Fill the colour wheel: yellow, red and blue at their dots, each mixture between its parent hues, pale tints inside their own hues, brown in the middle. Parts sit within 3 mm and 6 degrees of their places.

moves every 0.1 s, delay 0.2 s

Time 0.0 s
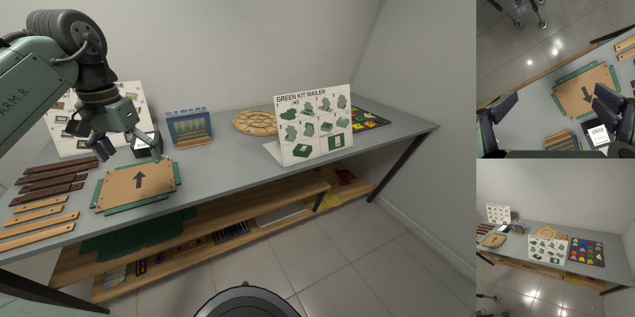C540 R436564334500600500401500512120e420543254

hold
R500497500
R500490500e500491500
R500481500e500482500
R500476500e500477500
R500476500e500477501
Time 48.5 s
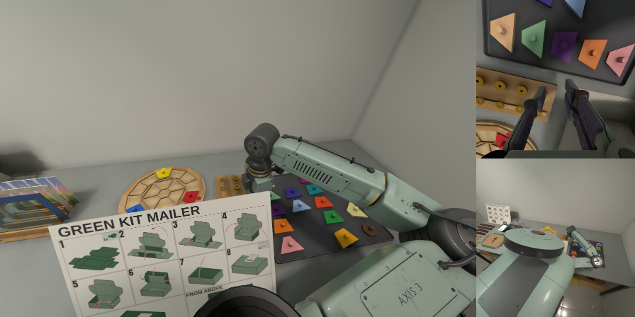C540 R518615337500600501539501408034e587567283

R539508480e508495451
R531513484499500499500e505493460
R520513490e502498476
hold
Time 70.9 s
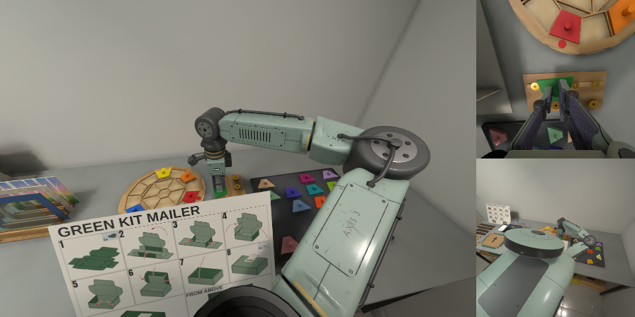C540 R482612353500600499493501600010e561545311

R447501508500511501500e453486522
R444501508501505501500e445474515
R443501509501502500500e439469509
R444501509e439475506
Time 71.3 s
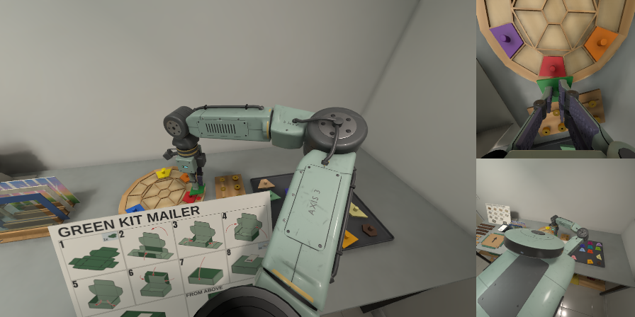C540 R464613356501600499515501599010e543541322

R443502509e441487507
R443502509501500501500e445497508
R444502508501501501500e445501506
R443503508500502501500e442503502
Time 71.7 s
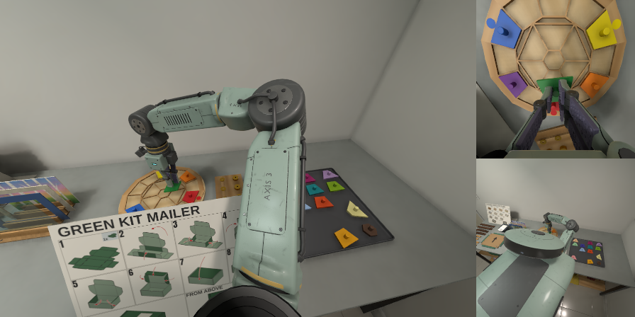C540 R440613359501600499518500598010e517532326

R444504509501504501500e441503497
R446505509501505501500e441505494
R457508507501506500500e451505492
R471511504500505500500e464505493
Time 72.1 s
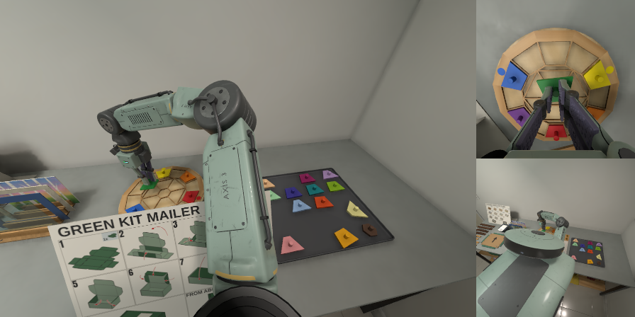C540 R413614363500600499522501598010e493533327

R486509503e482502495
hold
hold
hold
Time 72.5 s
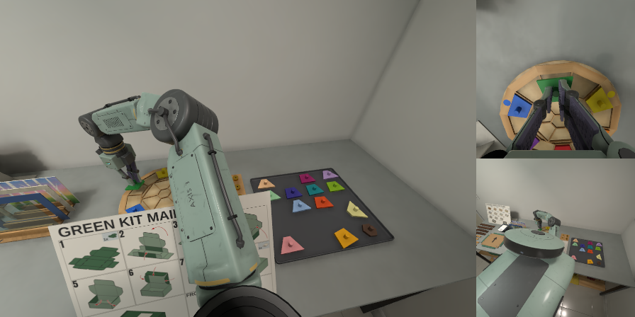C540 R399618365501600499528500596010e477535324

R500510500500501500500e498500499
R500519500500502500500e494501498
R500519500e495502499
R500513500e497503500
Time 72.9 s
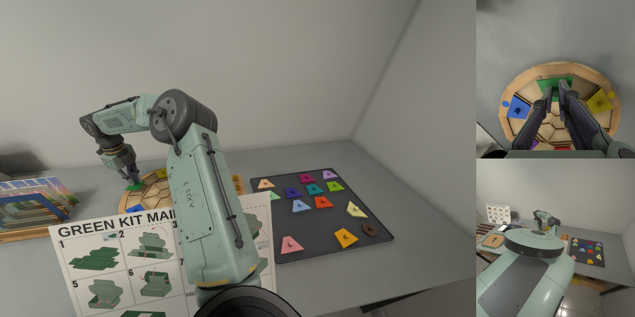C540 R399620366500600500528500596010e476535324

R500506500
hold
R500501500
hold
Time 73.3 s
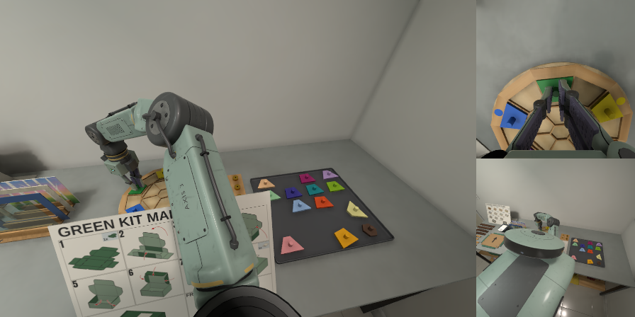C540 R399625366500600500530500596011e474536324

R501501500500500500510
hold
hold
hold
R500497500500500500514
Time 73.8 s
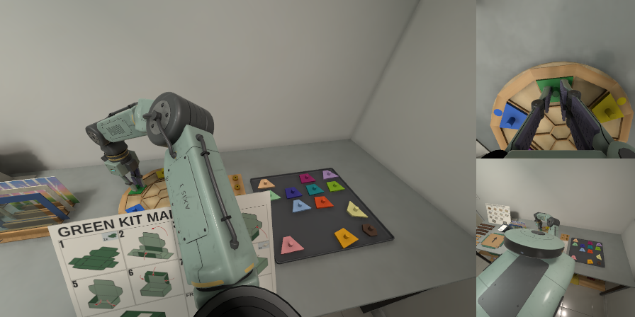C540 R400626366500600500530500596019e475536324

R502486500
R508474499500498500500e515492501
R525474496500495500500e535489505
R543481494500492500500e553490508
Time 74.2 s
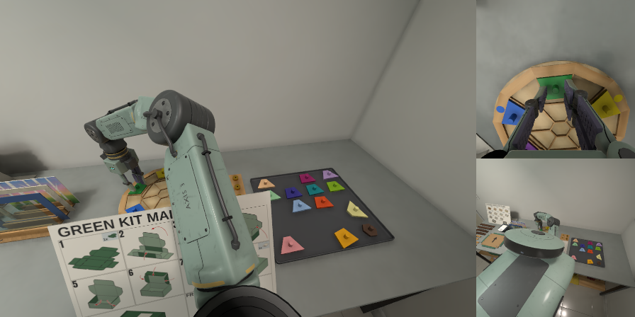C540 R400622365500600500529500596034e475535324

R554489493500493500500e562493507
R556495492500495500500e562497504
R557499491e559498500
R558500491499498499500e559502497
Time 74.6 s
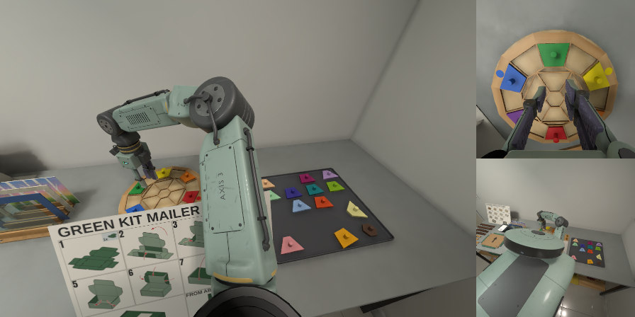C540 R418615363500600501520499598035e495531326

R558499491e560508496
R559500491e562514494
R558500491499499500500e562521493
R557500491499497500500e562530491
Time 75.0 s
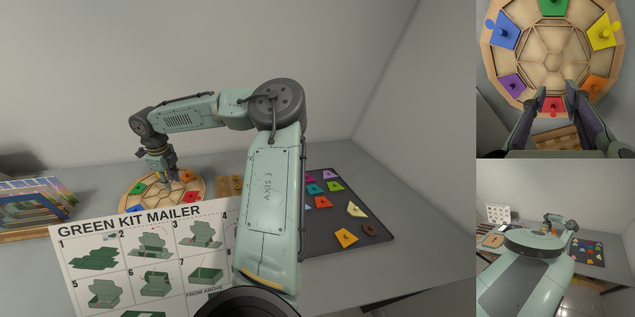C540 R442614359500600501518499598035e520531325

R556500492499493500500e557529487
R554501492499490499500
R553501492499485499500e545519478
R551500492499482499500e544526477
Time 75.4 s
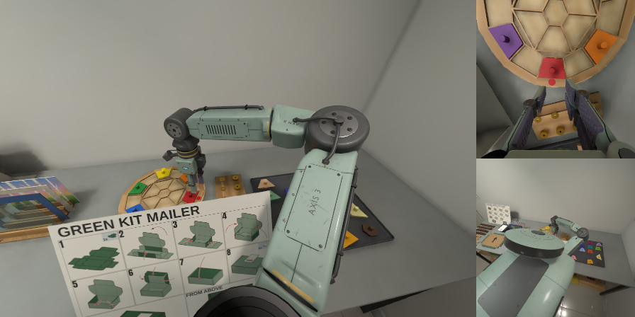C540 R466614356499600501511499599035e546541320

R552501492499481499500
R552501492500480499500
R551500492500480500500
R551501492499481499500e531512465
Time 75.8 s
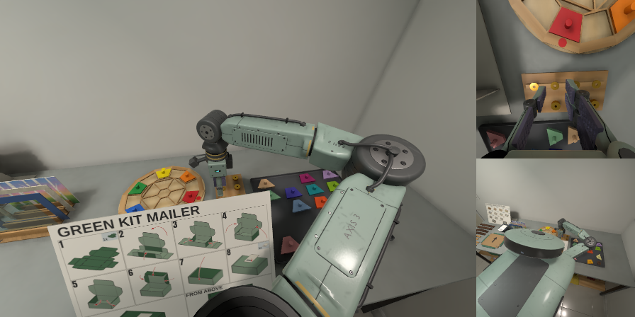C540 R488614352500600500485500599035e565550310

R552501492499481499500e528508462
R551501492499480499500e524506462
R551501492500480500500e521504460
R550501491500480500500e519506460
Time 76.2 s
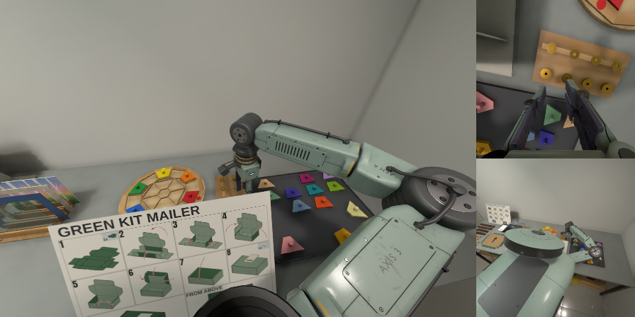C540 R510614349500600500457500591035e579555294

R550501487500480499500e517509459
R549501484500480499500e515512459
R549502480499480499500e513513458
R548502478499480499500e511513457
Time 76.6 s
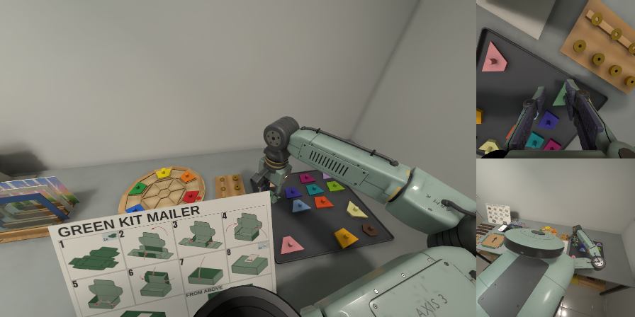C540 R531614344500600501433499575035e588558276

R547502477500480499500e509513454
R546501477500481500500e505512458
R547502476499480500500e503511458
R546503477499480499500
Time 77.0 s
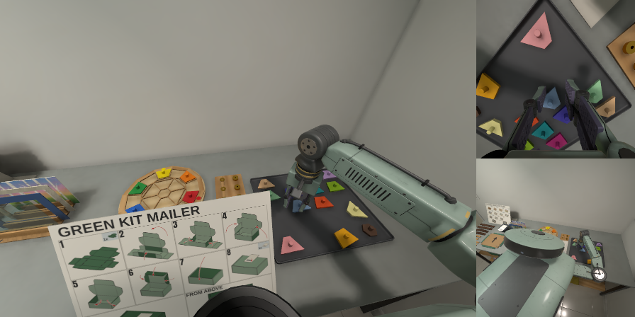C540 R551615335500600501415500552035e593564258

R547503476500480499500
R546503476500480499500e496501462
R544503478500482499500e494491465
R539504481499480499500e495495473
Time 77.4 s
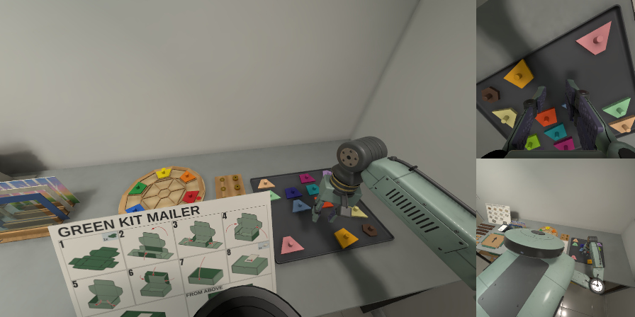C540 R571616325499600500403499526035e593570240

R525503488500466500500e497503485
R509502495500452500500e499507496
R500500500500445499500e501509502
R499500501500443499500e501504503
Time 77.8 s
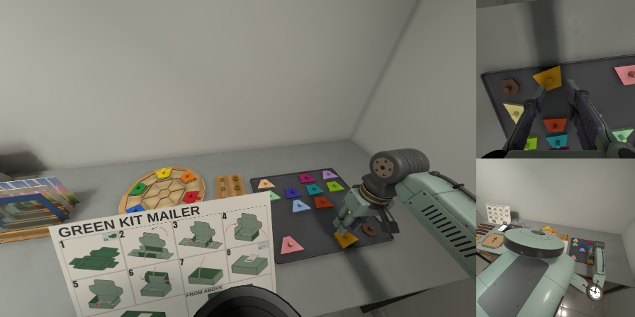C540 R584617318499600500401499485035e591569229

R500500500500443500500e499490500
R500501500499444500500
R500499500500444499500e500501500
R501501500500446500500
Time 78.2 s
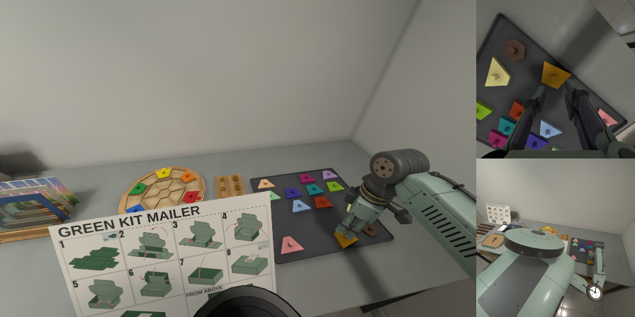C540 R584618318500600500443500418035e591570229

R507506496500463500500
R512511494500481500500
R509509495500493500500
R503504498
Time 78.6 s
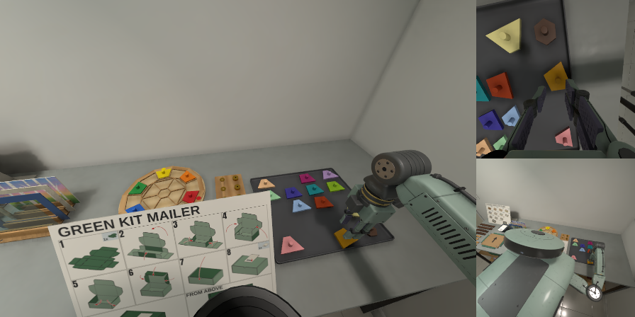C540 R586619317500600500503500400035e591572229

hold
R500500500
R500501500
R501507500
R501513500
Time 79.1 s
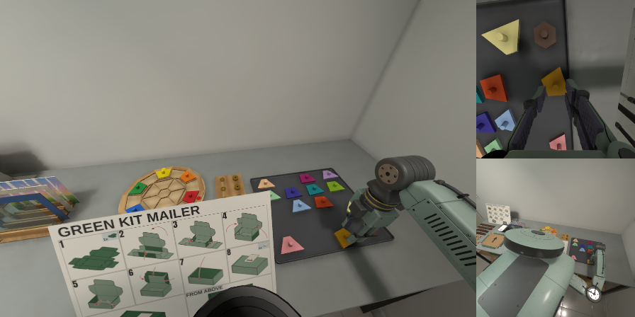C540 R588621316500600500507500400035e591574227

R501514500e500505499
R500511500500501500466e499502498
R500508500
R499506500500500500500
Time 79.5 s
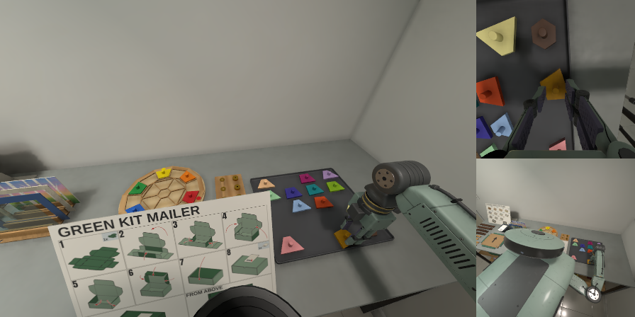C540 R588624316500600500507500400035e591576227

hold
hold
hold
hold
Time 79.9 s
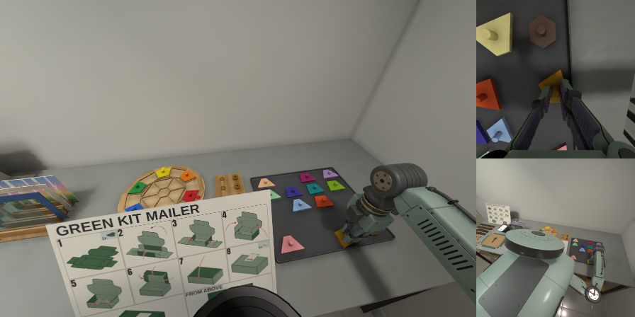C540 R588626316500600500506500400013e591576227

hold
hold
R500490500
R500479500500502500500
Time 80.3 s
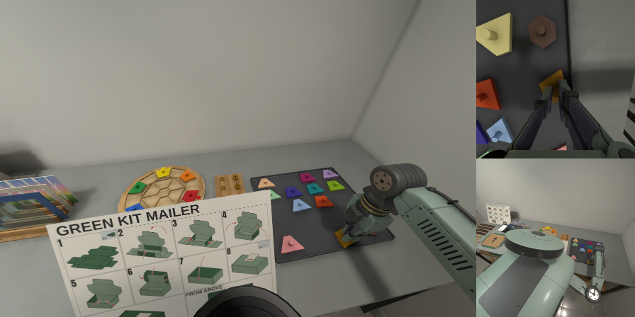C540 R588626316500600500506500400010e591576227

R497472501500505500500
R494472503500511500500
R496483503500528500500e499482503
R499494501500546500500e498484499
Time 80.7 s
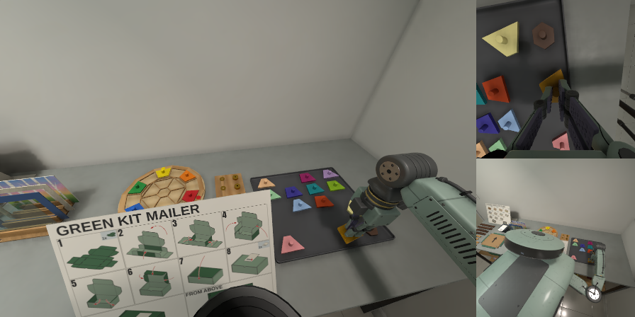C540 R587618316500600500501500400010e591573227

R500500500500554500500e498488497
R500500500500556500500
R500500500500557500500e498488497
R500500500501556500500
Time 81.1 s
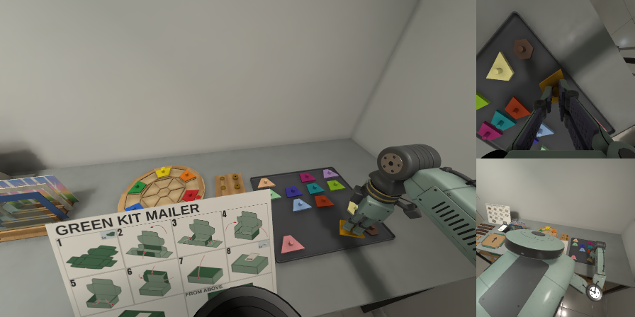C540 R586614317500600500440500420010e590566228

R500500500501556500500e497487497
R500500500500557501500
R500500500500556501500e497487499
R497499501500554500500
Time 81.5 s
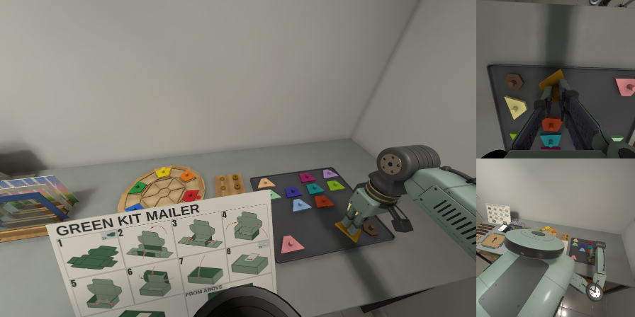C540 R586615317500600500401500489010e590561227

R484495508500540500500
R469491516500525500500e500484518
R457492522500518500500e500480527
R451495525500518500500
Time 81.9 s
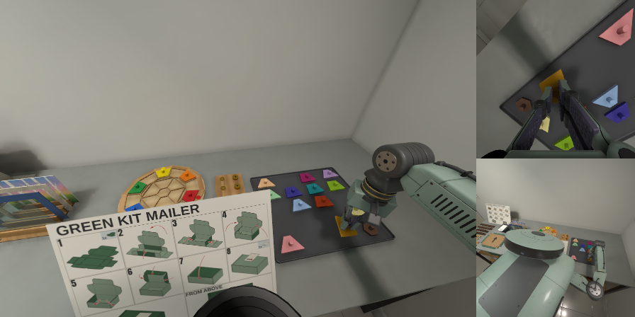C540 R582613319500600500415500552010e589556228

R450498525500518500500
R449499526501519501500e502497541
R449499526501519501500e502502543
R450498525500518501500
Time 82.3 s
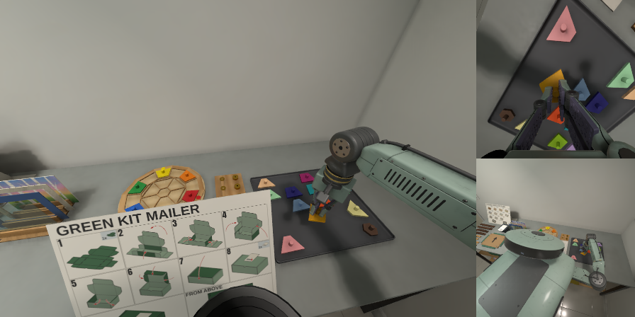C540 R562611329501600499431501573010e589549241

R449499525500518500500e496500548
R449499525501519500500e494504550
R448500525501519501500
R449499524500519501500e486501550
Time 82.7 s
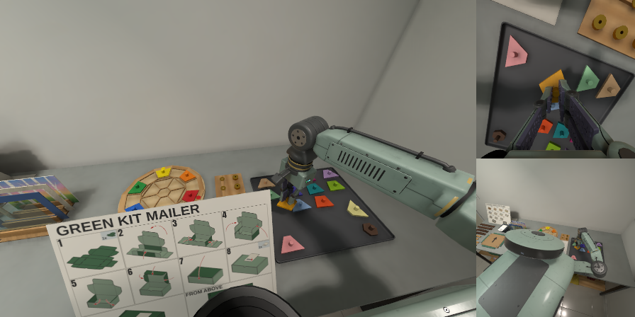C540 R540611340501600500453501588010e588548261

R449500523500519500500e483505552
R448500523501518500500
R448500524501518501500
R447500523501519501500
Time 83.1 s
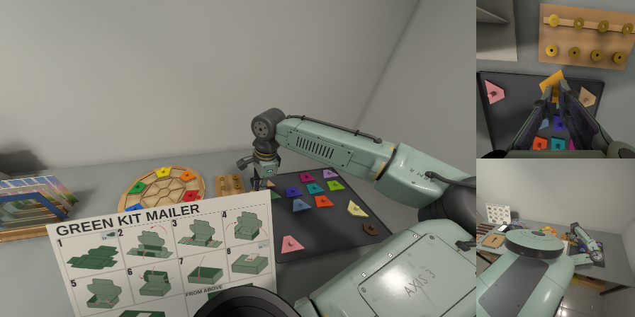C540 R519611350501600499478501598010e582549283

R447501523501519500500e465490543
R448501523501519500500e462490540
R449501523501518501500e462493536
R448501523501518501500e458496536
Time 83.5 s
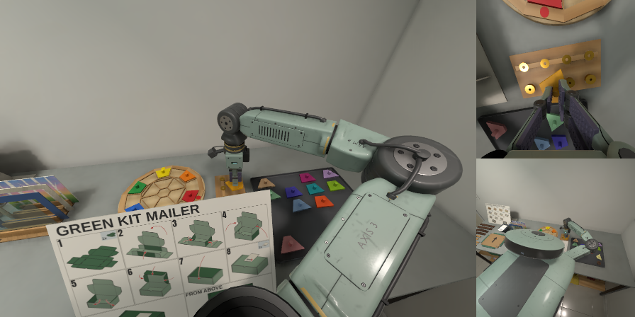C540 R497611360501600500505500600010e569546303

R449501523501517500500e457498533
R448502523500515500500e453495530
R447503523500511501500e445478521
R447502523501509501500e437467513
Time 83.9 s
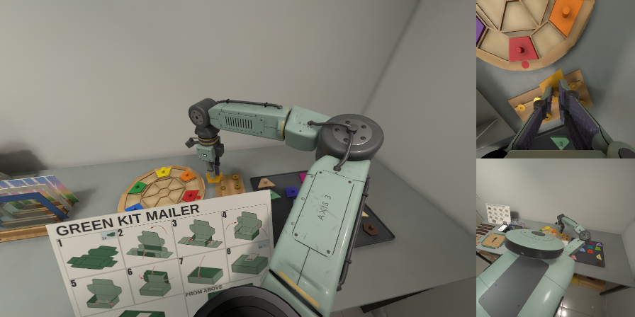C540 R475612370501600499530500595010e552544318

R448501524502508500500e435470508
R449501524501507500500e436482508
R450503524501506501500e438492508
R452505522501506501500e442500507
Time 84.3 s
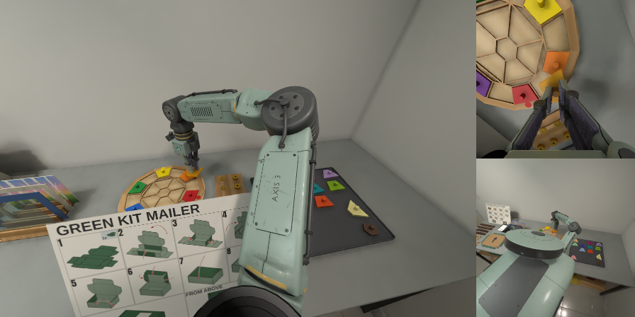C540 R453613379501600499542500591010e526535326

R462509517501506500500e452504504
R474511512501505500500e465504501
R488508507e482502500
Re495500500
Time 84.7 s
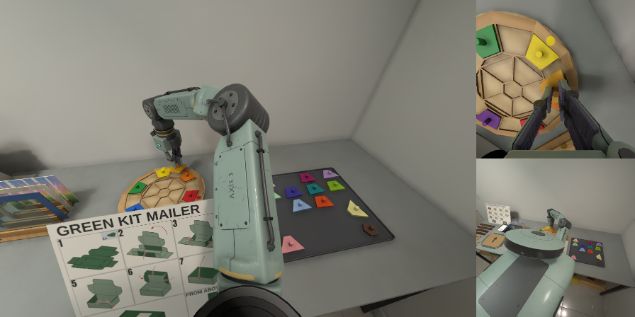C540 R435616387501600499550500586010e502534329

R501500501
hold
R500502500
R500511500e498502501
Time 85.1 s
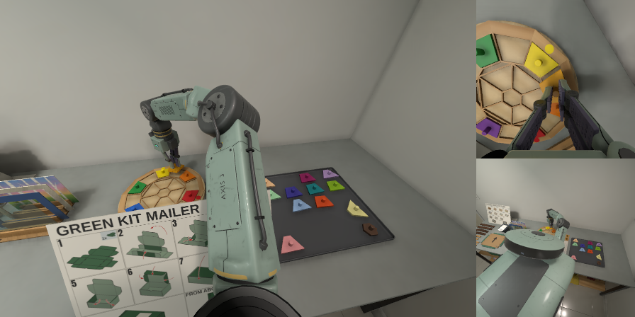C540 R432617388500600500551500586010e497535329

R500519500e497504502
R500520500e497505502
R500513500e498503501
R500506500
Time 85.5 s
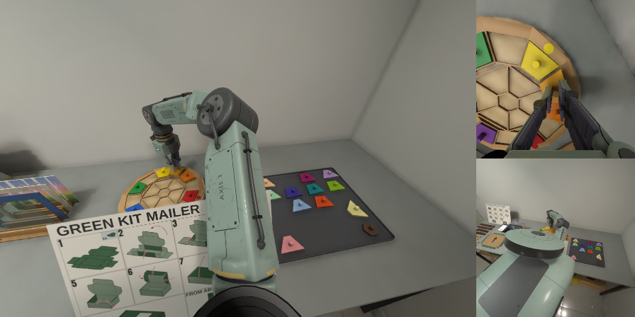C540 R432622388500600500551500586010e496536329

hold
hold
R501501500500500500510
hold
R500501500
